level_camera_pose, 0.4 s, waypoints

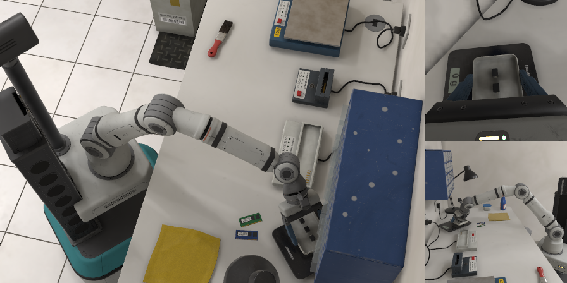R 183 1793 634, 29 75 -60, -90 1 -43, 89. Camera 1849, -5 88 47, 100 6 0
R546948408529575440410501457089

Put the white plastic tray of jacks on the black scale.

R550950402530574440410502457079
